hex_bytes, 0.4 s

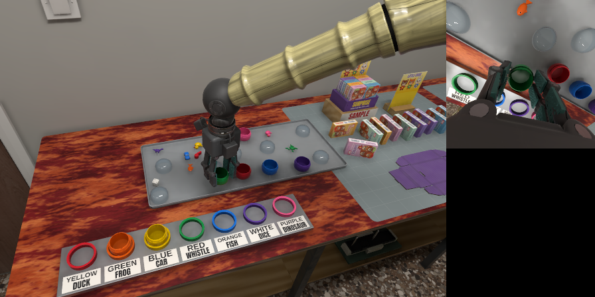R 11 567 549, 0 100 0, 85 0 53, 47. Camera 647, 2 66 75, 100 -3 0

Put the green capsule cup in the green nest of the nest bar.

5B44707937F87F78659CB
